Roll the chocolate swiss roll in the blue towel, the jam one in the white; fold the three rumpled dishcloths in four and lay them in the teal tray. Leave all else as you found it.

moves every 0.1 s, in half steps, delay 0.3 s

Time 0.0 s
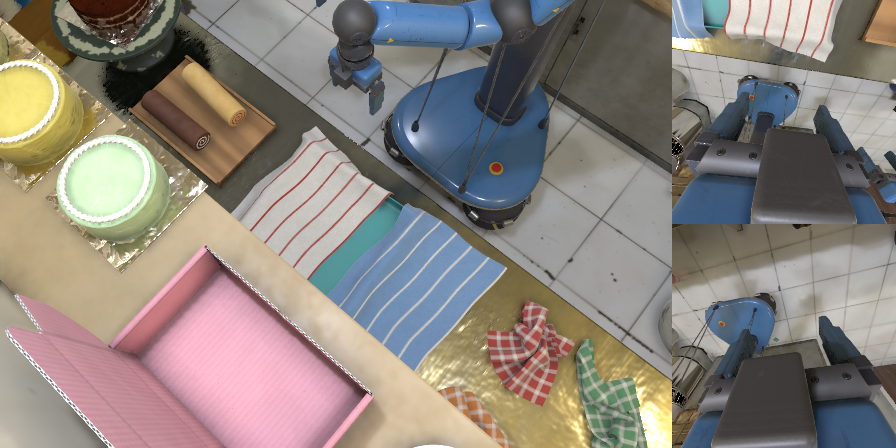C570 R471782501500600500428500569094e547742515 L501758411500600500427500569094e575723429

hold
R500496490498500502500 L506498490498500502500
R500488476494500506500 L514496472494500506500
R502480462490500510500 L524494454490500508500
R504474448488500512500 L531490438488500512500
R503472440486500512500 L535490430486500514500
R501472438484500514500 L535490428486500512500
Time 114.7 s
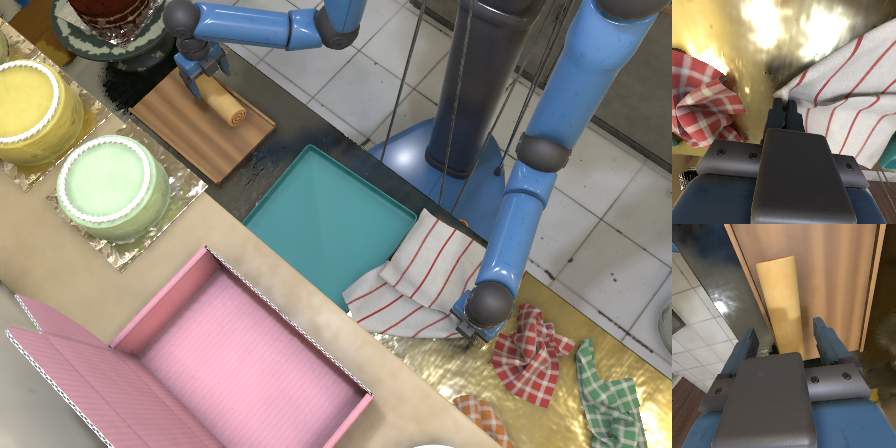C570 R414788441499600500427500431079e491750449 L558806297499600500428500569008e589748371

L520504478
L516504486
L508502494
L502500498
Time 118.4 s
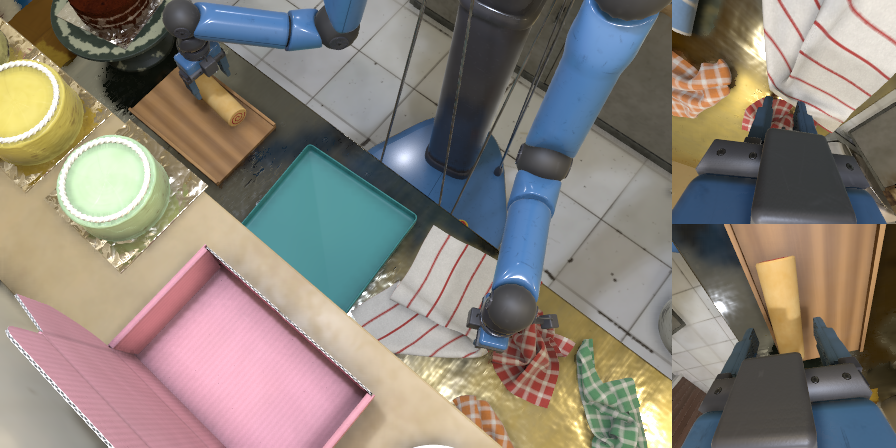C570 R414788441499600500427500431079e491750449 L560785291498600497528504596032e588746365

L488490504498534500500
L490492504498532500500
L492492504498528502500
L492494504498522502500
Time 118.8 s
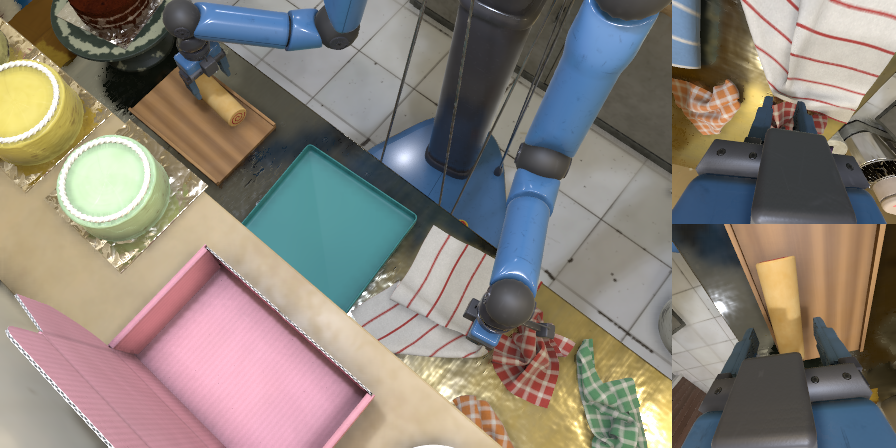C570 R414788441499600500427500431079e491750449 L558782292497600496552505585032e588746365

L494496504498514500500
L498498502500508500500
L500500500500502500500
L500500500
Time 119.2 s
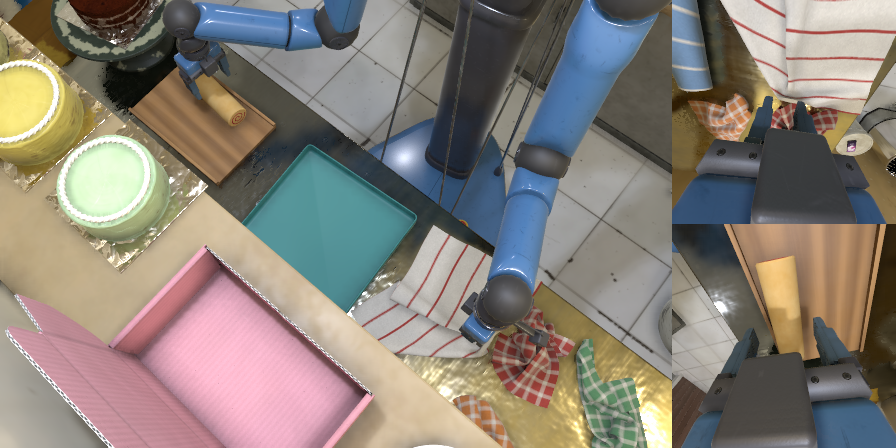C570 R414788441499600500427500431079e491750449 L556781292495600495567507574032e587746366

hold
R502500498500500500460 L502500502500500500508
R516500488 L506500506
R534500474500498500500 L512500510
R552500462 L520500516502498500500
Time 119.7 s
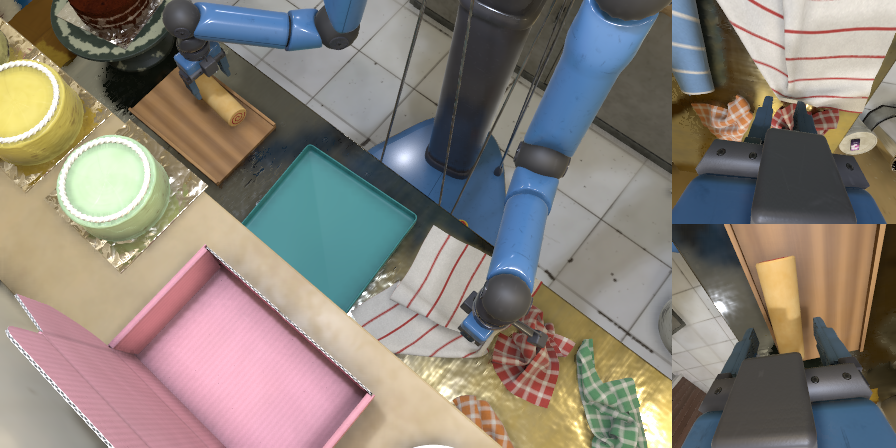C570 R414788441499600500427500431079e491750449 L556781293495600495569507572032e587746366

R564498451500496500500 L526502520
R568498447 L526502520502498498500
R568500447500496498500 L524504520502498498500
R568500447500496498500 L522504518500496498500
